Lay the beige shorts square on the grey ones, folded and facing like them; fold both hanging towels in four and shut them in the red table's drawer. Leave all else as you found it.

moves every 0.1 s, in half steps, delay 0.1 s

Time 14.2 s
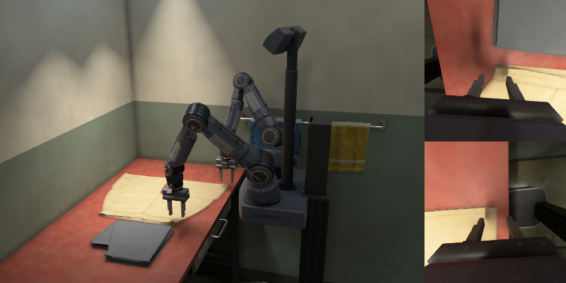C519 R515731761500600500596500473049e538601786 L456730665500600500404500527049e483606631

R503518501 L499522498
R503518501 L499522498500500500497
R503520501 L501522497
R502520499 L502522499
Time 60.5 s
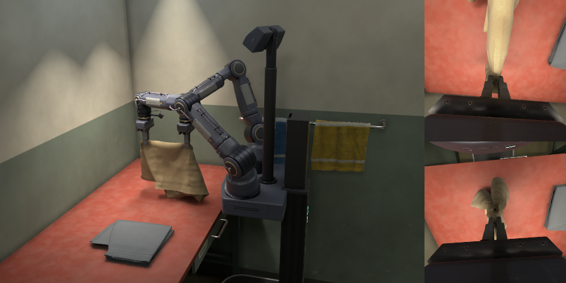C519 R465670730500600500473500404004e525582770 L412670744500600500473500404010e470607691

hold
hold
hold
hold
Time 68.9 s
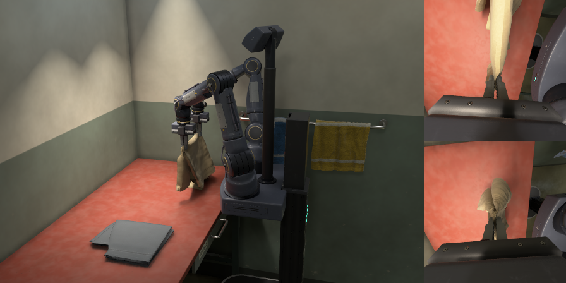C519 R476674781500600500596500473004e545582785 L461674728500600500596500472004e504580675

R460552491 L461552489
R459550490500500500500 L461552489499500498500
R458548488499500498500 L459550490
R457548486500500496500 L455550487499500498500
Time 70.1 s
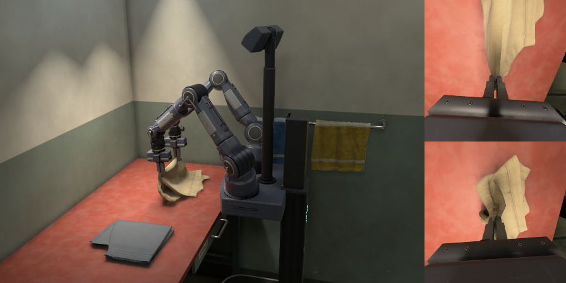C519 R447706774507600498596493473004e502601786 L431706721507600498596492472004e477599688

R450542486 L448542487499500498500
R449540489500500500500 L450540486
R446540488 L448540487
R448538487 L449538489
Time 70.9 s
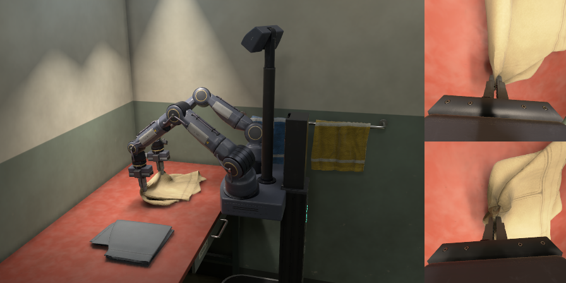C519 R423724769509600497596491473004e482623780 L408724717509600498596491472004e459620690

R468518493 L470518492
R485508495 L486508497
hold
R502498499 L502498499
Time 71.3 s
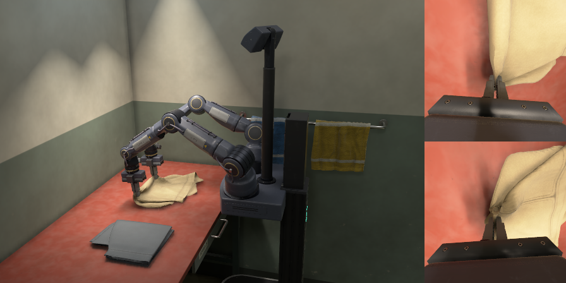C519 R417728768508600497596491473004e479628778 L402728715509600498596491472004e457625690

hold
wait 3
L501498502
hold
hold
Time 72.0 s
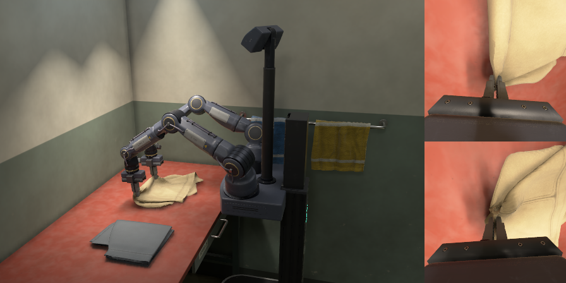C519 R417728768508600497596491473004e479628778 L402728716509600498596491472004e457625690

hold
R503500501500500500510 L502498499500500500509
R502498499500500500509
R500498500 L501498497
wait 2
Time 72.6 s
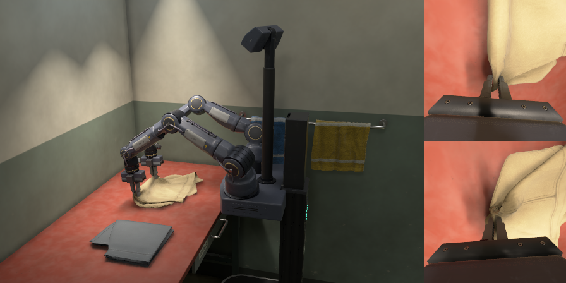C519 R417728768508600498596491473013e479628778 L402728715509600498596491472013e457625690

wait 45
R502498499500500500513 L502498499500500500513
hold
L500496500
hold
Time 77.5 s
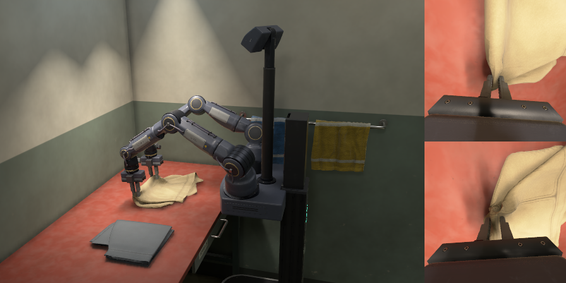C519 R417728768509600497596491473026e479628778 L402727716509600498596491472013e457625690

hold
hold
R502496499
hold
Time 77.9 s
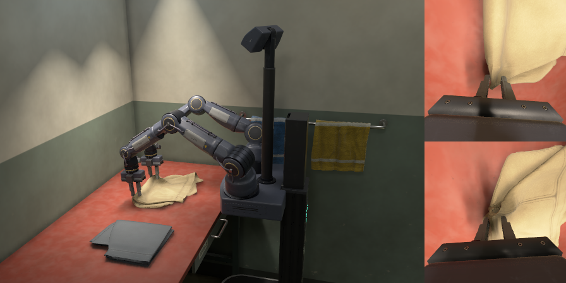C519 R417727768509600497596491473026e479628778 L402727716509600498596491472026e456625690

R502498499500500500513 L503498501500500500513
hold
R500498500 L502498499
hold
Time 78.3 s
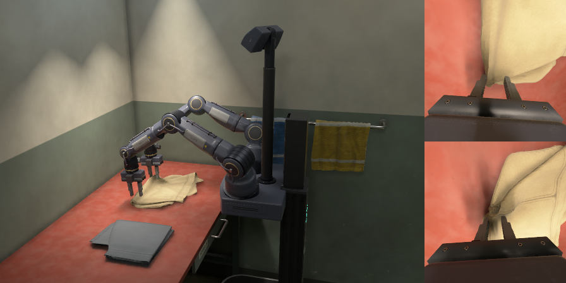C519 R417727768509600497596491473026e479628778 L402727716509600498596491472039e457625690

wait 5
R503498501
hold
hold
hold
R503476501501500502503 L503476498501500502503
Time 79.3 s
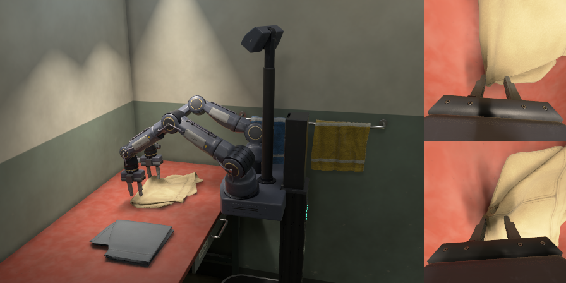C519 R417727768509600497596491473039e479628778 L402727716509600498596491472039e457625690

R505452501502500503506 L505454497500500504506
R514436503501500506500 L511436498501500506500
R523436507501500506507 L520436498501500506500
R538442510 L531444498
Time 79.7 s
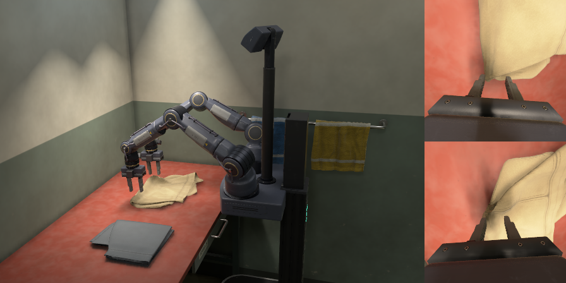C519 R418717769506600498596494473046e484618780 L403717715506600498596494472045e462615688

R557456513502500503500 L545460497502500503500
R577466517502500503500 L559470497502500503500
R593468519500500504503 L573472501500500504504
R600474519 L580478501
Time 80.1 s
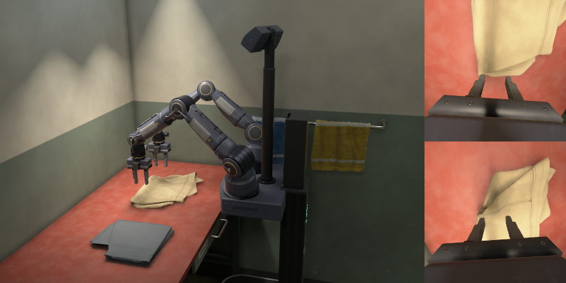C519 R432708772502600500596498473049e497604784 L413709715503600500596497472045e471603686

R603482520501500502500 L582484500501500502500
R601490517501500502500 L579492499501500502500
R595494515501500502500 L576496499501500502500
R590498514 L573498498
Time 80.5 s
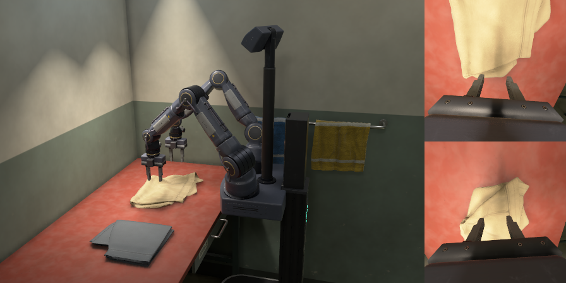C519 R453705776500600500596500473049e512594787 L430707715500600500596500472049e481595685

R592500513 L575502497
R592500510 L574506495
R590500509 L572508496
R592502510 L575512497
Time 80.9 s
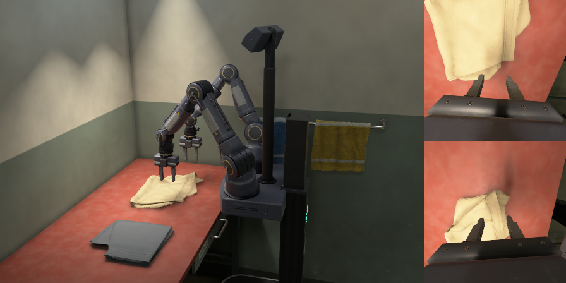C519 R472705779500600500596500473049e526588788 L445708715500600500596500472049e488590684

R590502509 L574516495
R573502505 L560514495
R555502502 L546512496
R529502501 L524508497
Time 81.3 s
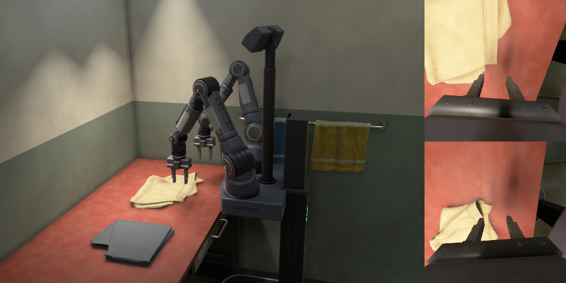C519 R488706781500600500596500473049e536585788 L459711714500600500596500472049e493588685

hold
hold
hold
hold
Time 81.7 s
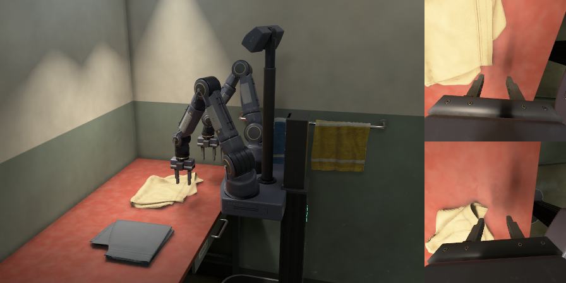C519 R491706781500600500596500473049e537585788 L461711714501600500596500472049e493588686

hold
R499502498500508500500 L502500499
R499504498500516500500 L502502499
R497508499500524500500 L501506502
R496510500500530500500 L501508502
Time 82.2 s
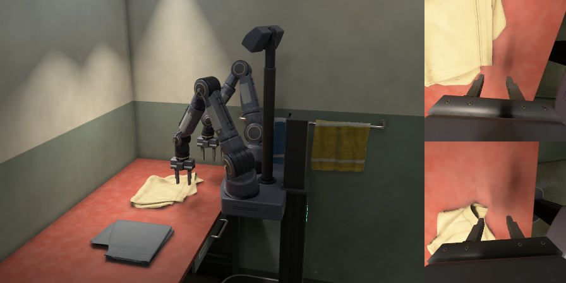C519 R490707781500600500594500465049e535585788 L461712714501600500596499472049e493588686

R496512500500534500500 L501510502
R496512500501534502500 L500510500
R495512499501534502500 L500510500
R496510498500534500500 L501508502
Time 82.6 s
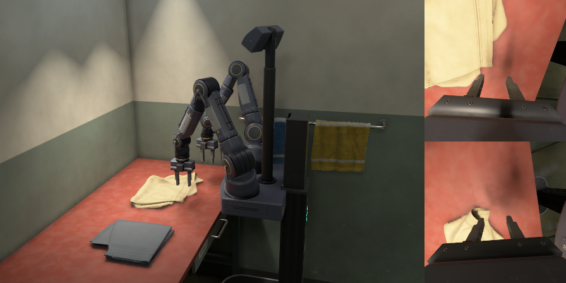C519 R489710782500600500582500443049e531586788 L461714715501600500596499472049e492589688

R495510499500532500500 L501508502
R496512500500534500500 L501510502
R496512500500534500500 L501510502
R496512500500532500500 L501508502
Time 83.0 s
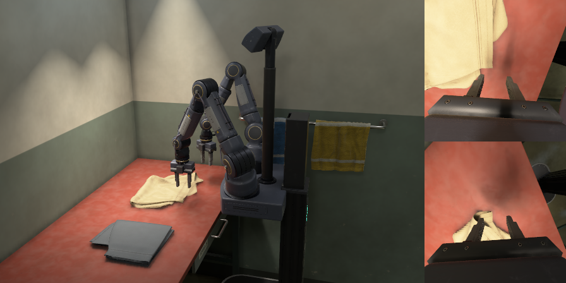C519 R488713782500600500566500425049e527587787 L461717716501600500596499472049e491591690

R497512499500532500500 L501508502
R497512499500534500500 L500510500
R495510499500534500500 L498510501
R495510499500534500500 L499508503
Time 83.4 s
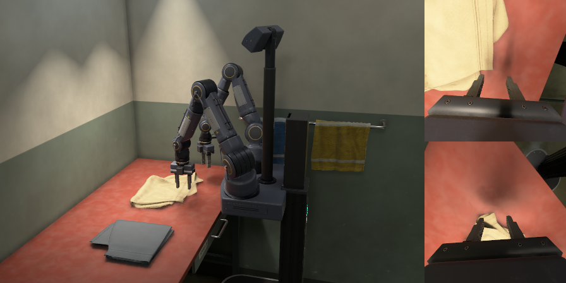C519 R486716782500600500545500411049e523588786 L460719716501600500596499472049e489592691

R495512499501534502500 L501508502
R496512500501534502497 L501510502501500502497
R496512500500534500497 L500510500e490508503
R496512500500534500497 L500510500e490508503
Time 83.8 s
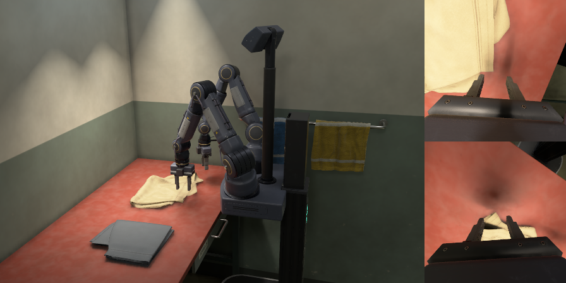C519 R485718782500600500521500402049e519589784 L460721717500600500596500472048e488593692

R495512499500534500500 L501508502e491508505
R495510499500532500500 L501508502e492508507
R496510500500532500500 L501508502e492508507
R497512499500534500500 L501510502e493508509
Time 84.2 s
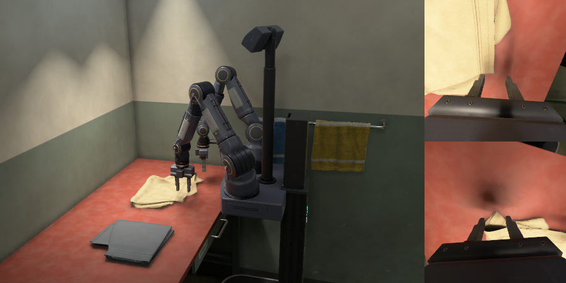C519 R484721783500600500497500400046e514591782 L460723718500600500596500472046e487595694

R495512499500534500500 L501510502e493508509
R495512499500534500500 L500510500e492508507
R496512500500532500500 L500508500e494508506
R497512499500532500500 L501508502e494508506
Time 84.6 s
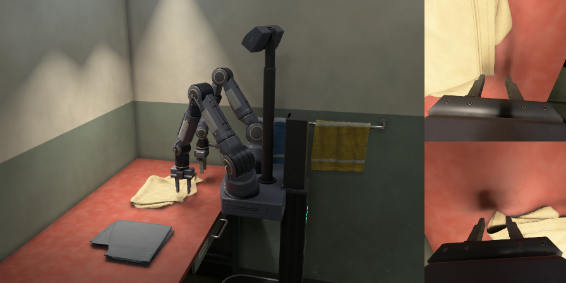C519 R482724783500600500472500404046e510592780 L460725718500600500596500472046e486596695

R496510500500534500500 L501508502e494508506
R496510500500534500500 L501510502e492510507
R495512499500534500500 L501510502
R496512500502532499500 L501508502
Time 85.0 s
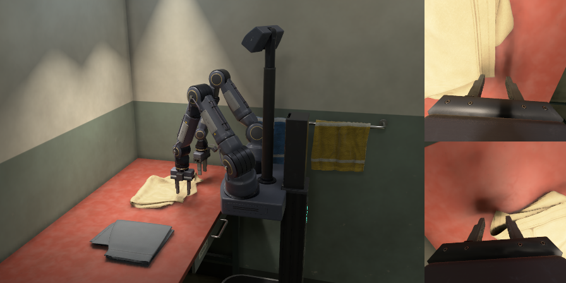C519 R481727783500600499449500414046e506594778 L460728719500600500596500472046e485598697

R497510499502526499500 L501506502
R499504498501518502500 L500504500
R499502498501510502500 L502502499
R502500499
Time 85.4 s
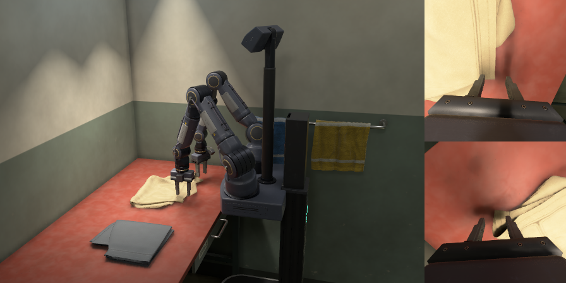C519 R480729783500600500435500424046e504596777 L459729719500600500596500472046e484599697

hold
hold
R502504499 L502504499
R501508497 L502510499
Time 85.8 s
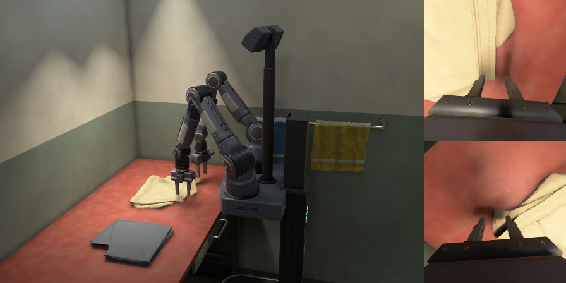C519 R480729783500600500434500424046e503596777 L460729719500600500596500472046e484599698

R501514497 L501516497
R502520499 L501520497
R502522499 L502520499
R502522499 L502522499
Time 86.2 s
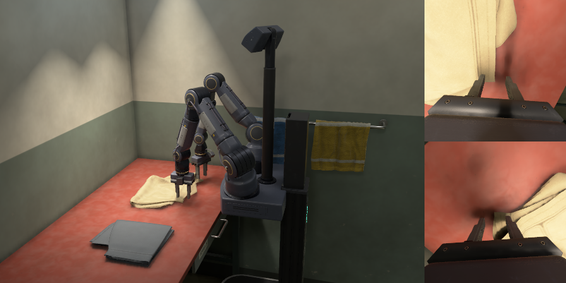C519 R480733783500600500434500424046e500599777 L459734719500600500596500472046e482602700

R501522497 L502522499
R501522497 L502522499
R501518497 L502516499
R502512499 L501512497
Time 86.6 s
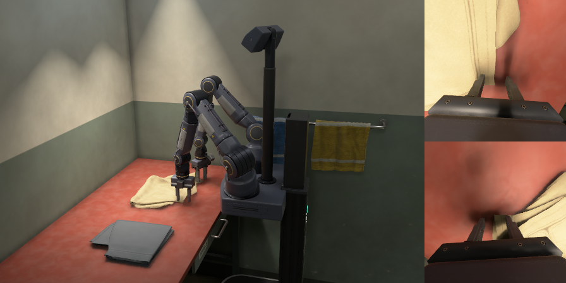C519 R480738783500600500434500424046e496603778 L460738719500600500596500472046e480605702

hold
L501506497
hold
hold
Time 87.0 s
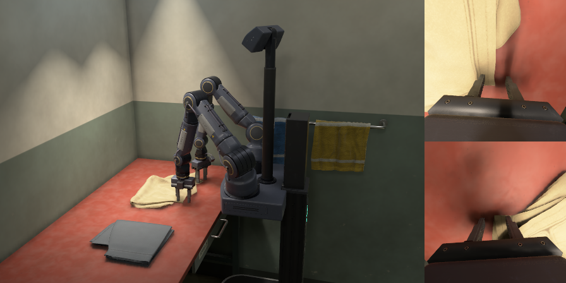C519 R480738783499600500434499424046e496603779 L459738720499600501596501472046e480606702

hold
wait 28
R501504497499500498494 L499506498499500498494
R500504496499500498488 L496506498499500498488
R499504494502500499500 L495506499
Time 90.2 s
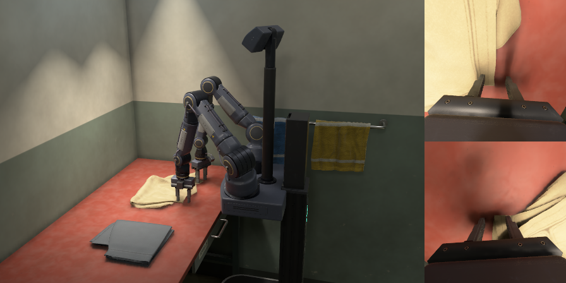C519 R480738783500600499434499425046e496603780 L459738720499600500596501472046e480606702

R496502493502500499482 L496504498499498498482
R498502492 L498504497
R500504496502500499491 L501504497499500498494
R500502496 L498504497
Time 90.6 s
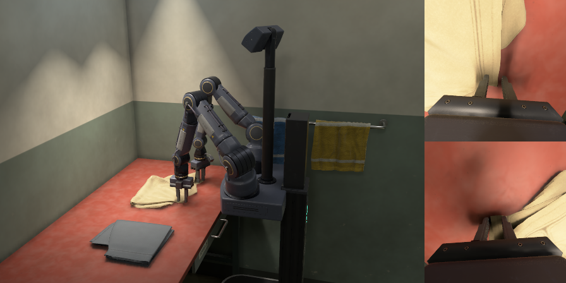C519 R479738782499600500434499425023e496603778 L458738720499600500596501472023e479606702

R500502496502500499493 L498504497499500498494
R499502494 L496504498
R499502494499500498494 L497504499499500498493
R499502494 L495504499
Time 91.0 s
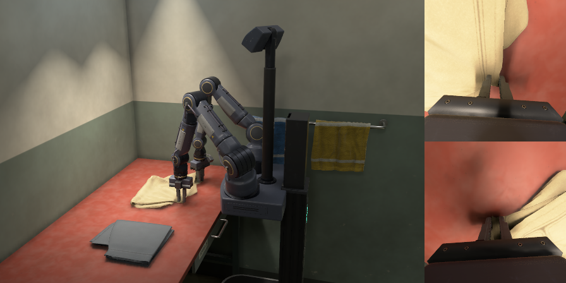C519 R478738781500600500434500425011e495603777 L457738720500600500596500472011e479606702

R500502496500500500496 L495504499500500500496
R496502493
R496502493 L496504498500500500495
R499502494502500499495 L495504499
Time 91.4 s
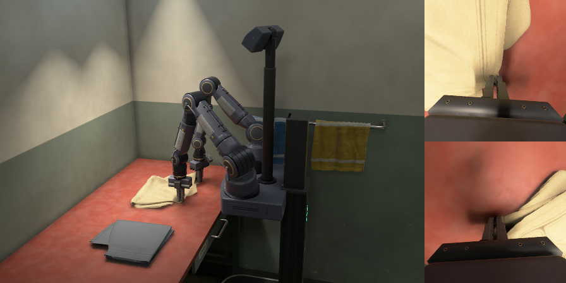C519 R477738780500600500434499425006e495603776 L456738721500600500596500472002e478607702

R499502494 L495504499
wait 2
R501502497
hold
R501500497500498500500 L499502498
R503494501500492500500 L498496497
